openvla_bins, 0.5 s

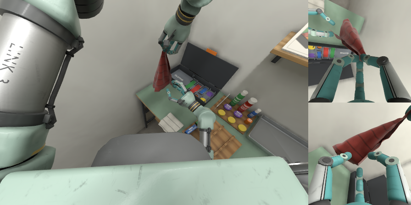R 105 -92 619, -63 -68 37, 72 -69 -4, 47, tips 0 -31 147, 27 16 146, -27 16 146. L 60 -240 487, -23 21 95, -97 -9 -22, 0, tips 0 9 145, 4 -5 144, -6 -3 144. Base. Head -3 56. Camera 1492, 0 -55 -83

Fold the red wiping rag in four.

128 122 129 131 132 128 84 128 128 128 128 128 128 128 128 128 128 128 128 128 128 128 46 128 128 128 128 128 128 128 128 128 128 128 128 128 128
